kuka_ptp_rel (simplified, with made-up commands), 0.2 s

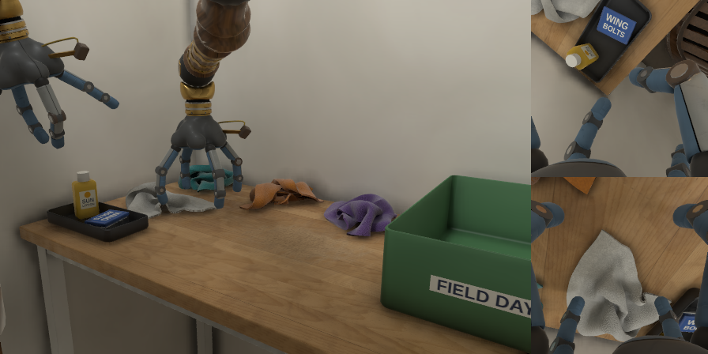R joints -21 35 -39 46 22 -76 -104, 603 172 49, -1 0 -100, -89 45 0, 166, tips 0 -94 179, 92 0 179, 0 92 179, -92 0 179. L joints -3 -39 12 139 9 -86 76, 320 301 207, 26 0 -97, -17 -98 -4, 41, tips 0 30 179, 146 0 158, 0 -30 179, -144 0 160. Torso joints 642. Base. Camera -181 -481 339, 83 50 -25, 52 -86 0

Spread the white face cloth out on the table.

R: PTP_REL {A1 -1.07, A2 1.03, A3 0.03, A4 -1.79, A5 0.45, A6 1.04, A7 -0.47}
R: GRIP(151.0)
R: SET_thumb({thumb_x 0.0, thumb_y 4.7, thumb_z -0.4})
R: SET_index({index_x -7.9, index_y 0.0, index_z -0.4})
R: SET_middle({middle_x 0.0, middle_y -7.3, middle_z -0.4})
R: SET_ring({ring_x 8.6, ring_y 0.0, ring_z -0.4})
L: GRIP(40.4)
